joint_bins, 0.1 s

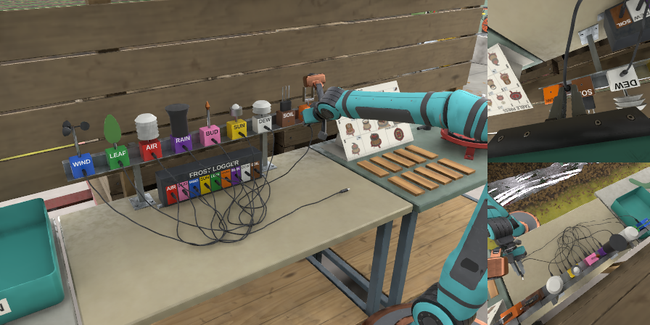R joints -6 -13 113 -35 32 44, 690 -4 250, 78 -23 -58, 28 96 0, 10. Camera -346 925 768, 76 -47 -44, -54 -84 -4

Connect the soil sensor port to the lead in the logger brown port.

132 134 125 149 121 102 1
